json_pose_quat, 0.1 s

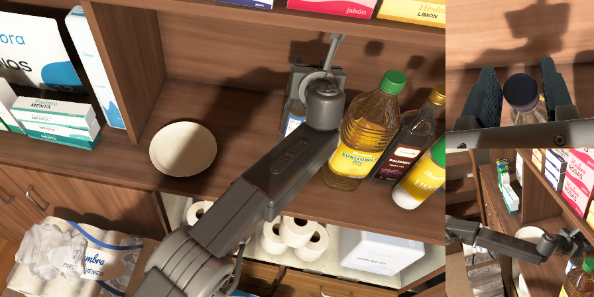R 719 -262 237, 92 10 -39, 11 -99 0, 39. Camera 161 -189 705, 57 11 -82, 20 -98 1
{"arm": {"position": [0.719, -0.262, 0.237], "rotation": [0.029, -0.832, -0.045, -0.553], "gripper": 0.039}}

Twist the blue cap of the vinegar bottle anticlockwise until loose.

{"arm": {"gripper": 0.042}}
